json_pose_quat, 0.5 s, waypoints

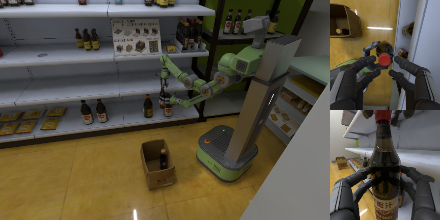R 643 277 545, 91 41 -1, 41 -91 0, 57, tips 18 -36 146, 18 38 146, -18 38 146, -18 -35 146. L 643 263 666, 0 1 -100, 91 -41 -1, 40, tips 19 28 147, 18 -28 146, -18 -18 146, -18 17 146. Base. Camera -497 1189 1489, 61 -51 -60, -62 -78 3
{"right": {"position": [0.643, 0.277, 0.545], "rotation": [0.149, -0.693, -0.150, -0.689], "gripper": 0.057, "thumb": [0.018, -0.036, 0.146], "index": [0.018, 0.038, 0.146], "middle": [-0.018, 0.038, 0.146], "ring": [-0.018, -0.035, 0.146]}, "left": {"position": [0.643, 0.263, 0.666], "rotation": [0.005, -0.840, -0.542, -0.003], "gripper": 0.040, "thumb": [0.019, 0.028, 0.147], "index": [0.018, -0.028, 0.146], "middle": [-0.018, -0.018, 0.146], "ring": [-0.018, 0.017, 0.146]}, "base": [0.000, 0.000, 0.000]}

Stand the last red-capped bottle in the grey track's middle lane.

{"right": {"position": [0.644, 0.277, 0.547], "rotation": [0.149, -0.692, -0.149, -0.690], "gripper": 0.043, "thumb": [0.018, -0.001, 0.133], "index": [0.018, -0.013, 0.124], "middle": [-0.018, -0.013, 0.124], "ring": [-0.018, 0.012, 0.125]}, "left": {"position": [0.642, 0.263, 0.668], "thumb": [0.019, 0.029, 0.147], "index": [0.018, -0.027, 0.146], "middle": [-0.018, -0.026, 0.146], "ring": [-0.018, 0.027, 0.146]}}
